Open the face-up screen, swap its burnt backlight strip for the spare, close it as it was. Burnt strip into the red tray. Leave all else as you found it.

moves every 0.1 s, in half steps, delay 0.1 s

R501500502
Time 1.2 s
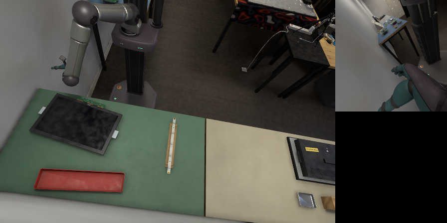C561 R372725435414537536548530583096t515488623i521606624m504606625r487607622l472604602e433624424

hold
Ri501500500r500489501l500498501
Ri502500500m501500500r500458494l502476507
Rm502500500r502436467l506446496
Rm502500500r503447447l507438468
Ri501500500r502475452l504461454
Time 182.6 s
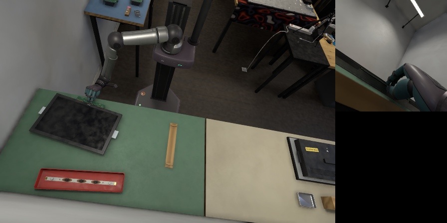C561 R415760392474535410490406466000t515540624i523552624m506553623r490543555l478542551e455685458

hold
hold
R503498501500500500500
hold
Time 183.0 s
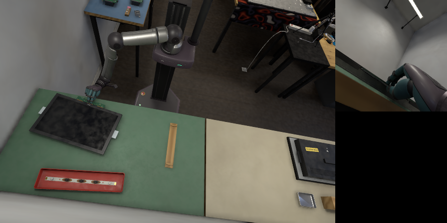C561 R415759392473534410490406468000t515540624i523552624m506553624r490543555l478542551e455686459

hold
hold
Rt507548466i494477487m498479488
R500498500506498498500t502526488i497488495m499490495
R497498499509498497500t500499500i499500500m499500500
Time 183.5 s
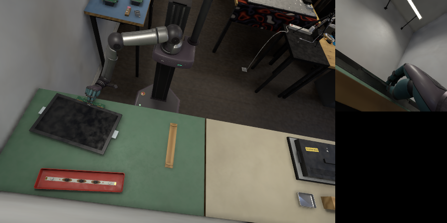C561 R415759392473533409490405469000t515541624i523552625m506553624r490543555l478542551e455686459

R497498497510498499500t500498500i500502500m500502500
Rt500496500i501504500m501505500
Rt500491499i501512500m501511500r500498502l500499502
Rt500490500i501514501m501511501r500499503
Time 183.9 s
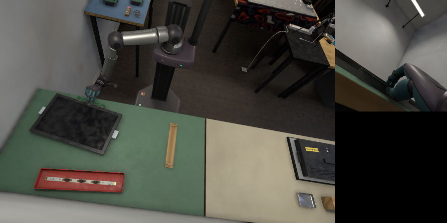C561 R415760392474537410489407465005t515535624i523554624m506557624r490542556l478542551e455684458

R499498498502500499500t500493500i501516501m500507501r500498507l501498506
Ri501514502m500505502l500499503
R499496498i501513502m500504502l501498505
R499496498t500497501i500504502r500500502
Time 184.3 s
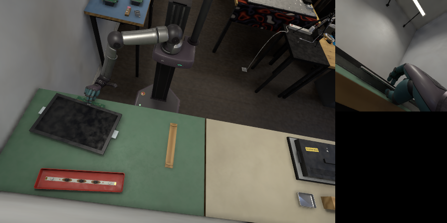C561 R415759392475537411489407464020t515530624i524568625m506562623r490540562l478540556e455684458

R500494500i500496501m500506503r500500502l501499503
R501496502i500493500r500500502
R505496515m500507504r500500502l500500501
R511496532m500505502r500500502l500500501
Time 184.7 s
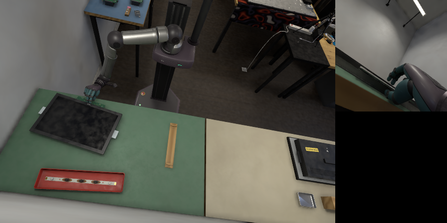C561 R415759392475537411489407464023t515528625i524566626m506566626r490540565l479539559e455683458

R514486552506502498500t500501500m500499499
R512466561513504495500m500497499
R507442559525506492500m500497499
R502424554536506488500
